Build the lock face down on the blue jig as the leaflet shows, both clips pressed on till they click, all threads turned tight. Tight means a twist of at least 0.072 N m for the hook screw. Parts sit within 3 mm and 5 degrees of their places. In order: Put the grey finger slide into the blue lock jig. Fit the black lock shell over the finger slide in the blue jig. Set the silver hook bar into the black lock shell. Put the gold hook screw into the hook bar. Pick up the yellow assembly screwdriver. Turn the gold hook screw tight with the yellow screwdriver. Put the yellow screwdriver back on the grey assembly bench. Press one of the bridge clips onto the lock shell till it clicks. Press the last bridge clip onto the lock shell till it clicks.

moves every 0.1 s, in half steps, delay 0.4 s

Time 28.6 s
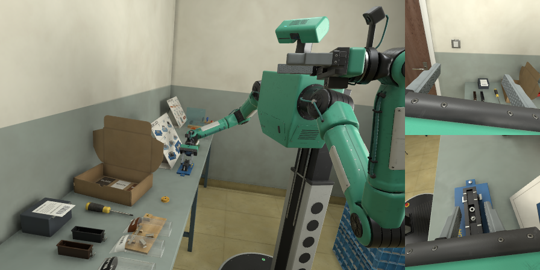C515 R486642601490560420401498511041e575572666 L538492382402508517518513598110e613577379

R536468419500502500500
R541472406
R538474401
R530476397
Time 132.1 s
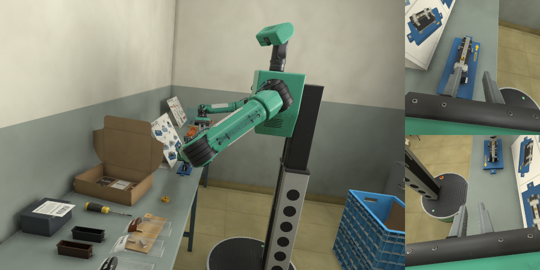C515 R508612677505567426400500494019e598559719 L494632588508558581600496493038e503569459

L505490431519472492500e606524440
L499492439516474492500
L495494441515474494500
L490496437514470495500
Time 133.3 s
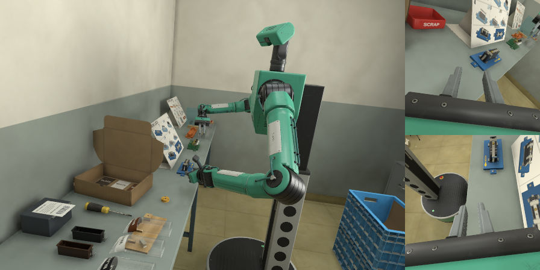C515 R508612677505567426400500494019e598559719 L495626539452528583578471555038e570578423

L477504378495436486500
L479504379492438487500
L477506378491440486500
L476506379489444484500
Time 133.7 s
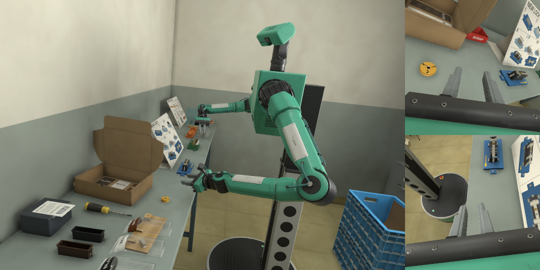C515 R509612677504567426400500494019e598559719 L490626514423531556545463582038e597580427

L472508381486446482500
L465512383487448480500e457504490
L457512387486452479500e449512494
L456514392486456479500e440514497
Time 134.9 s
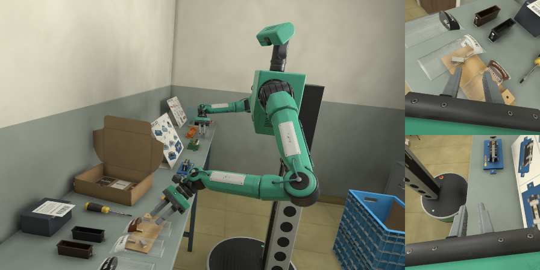C515 R508612677505567426400500494019e598559719 L466634443435563458441493581038e584579424

L499514492
L501504498500500500500
hold
hold
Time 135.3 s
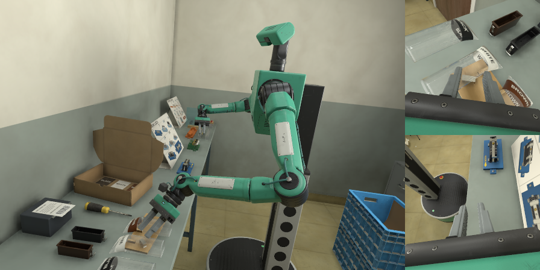C515 R508612677505567426400500494019e598559719 L461640431442565451435499576038e576580425

hold
hold
L500498500
L502498501
L502498501
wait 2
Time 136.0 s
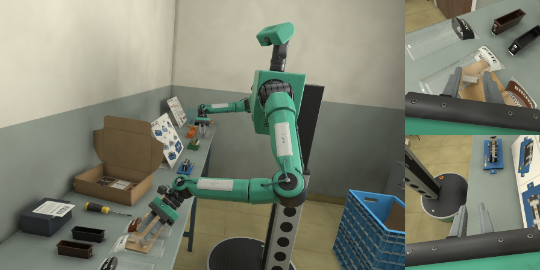C515 R508612677505567426400500494019e598559719 L460641431442565450435499576038e575581426

hold
L501506496
L500514490
L500520493
L502522497
L502516501
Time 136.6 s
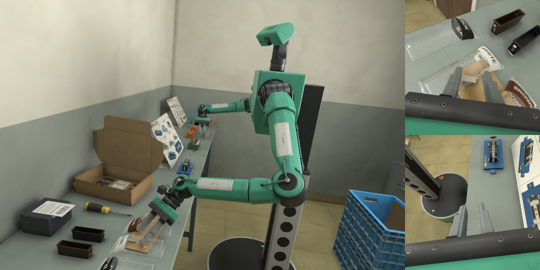C515 R508612677505567426400500494019e598559719 L460641431442565450435499576038e575581426

L502508501
hold
hold
L501498498
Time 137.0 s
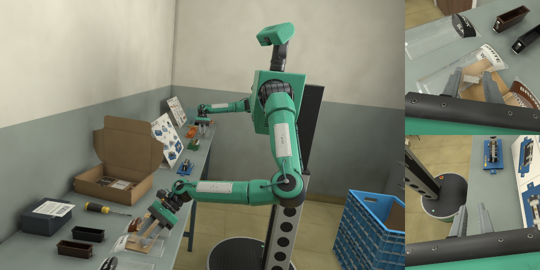C515 R508612677505567426400500494019e598559719 L460646430442565450435499576038e575583427

hold
L501498498499500502462
hold
hold
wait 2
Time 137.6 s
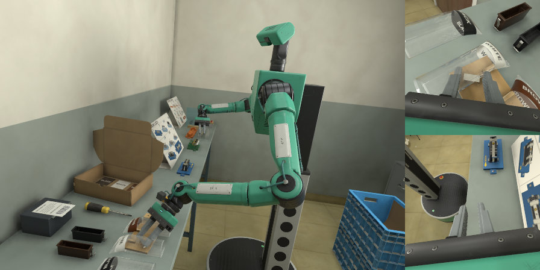C515 R508612677505567426400500494019e598559719 L460646430442565450435499576038e575584427

hold
L507480508
L514462521502502501500
L524456538504506505500e524490491
L532460557504510511500
L540462573505514516500
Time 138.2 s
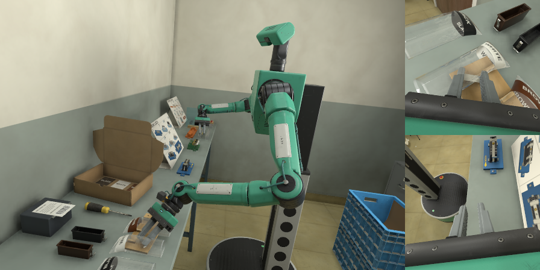C515 R508612677505567426400500494019e598559719 L460646430442564450435499576028e575584427

L545462587507518518500
L547460593509524522500
L548462596512528524500e565494507
L548462599514530525500
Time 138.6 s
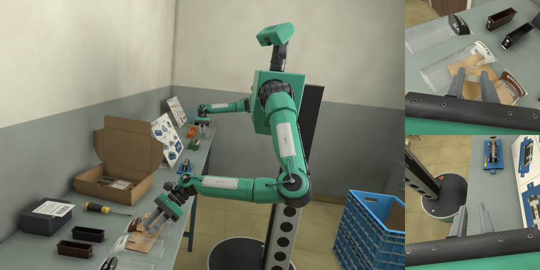C515 R508612677505567426400500494019e598559719 L465637440436562455439494579028e583581425

L547462601514534525500
L543468605515538526500
L538472612515542526500
L532478617515544526500
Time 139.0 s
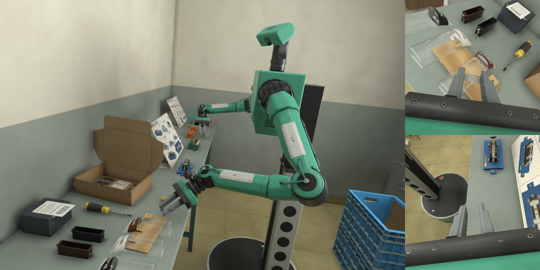C515 R508612677505567426400500494019e598559719 L474630458422555469453482586028e593579425

L527484620515548526500
L524490621515552524500
L523494622513556522500
L522496624510560520500
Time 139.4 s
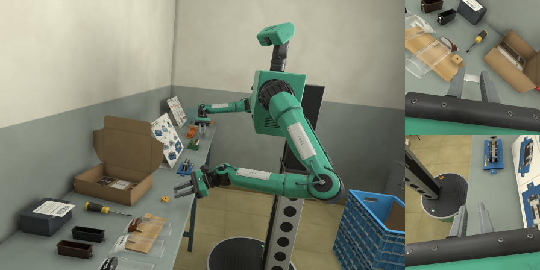C515 R509612677505567426400500494019e598559719 L483622480409540497482466592028e606579429

L523496622507560518500
L525496619504560515500e458534516
L527498620499562514500e427524490
L526500618495562514500e397516470
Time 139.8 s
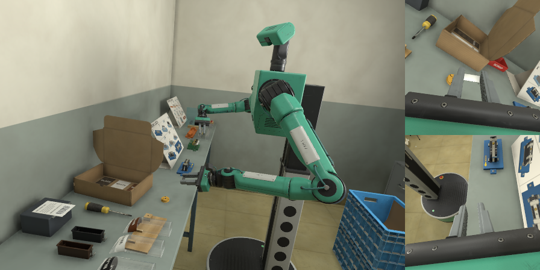C515 R509612677505567426400500494019e598559719 L489619510410520540528457586028e615589443

L528502616490562513500e372508464
L530502613484560511500e350498459
L530504610479556512500
L526506605474552511500
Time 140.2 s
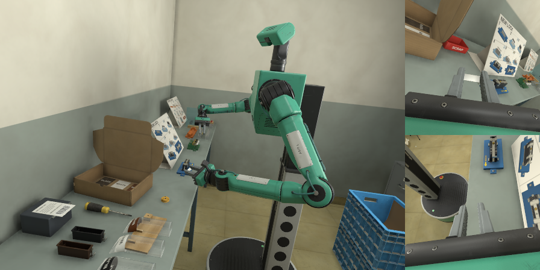C515 R509612678505567426400500494019e598560719 L493618533430511571562460567028e608594445

L524508601473548510500
L515512599470544510500e348496538
L504514604468540513500e370512572
L490516603465536513500e382520594
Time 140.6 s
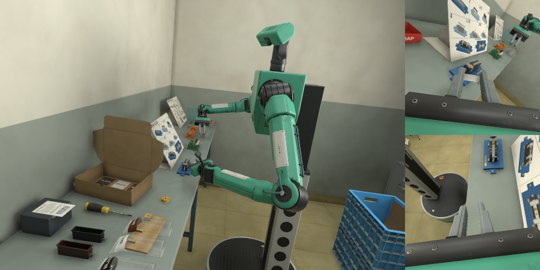C515 R508612677505567426400500494019e598560719 L499619559465514593588472538028e579595439

L478520599466532512500e392518606
L467522593468526513500e401510611
L460522585470520513500e410498610
L461524575474516511500
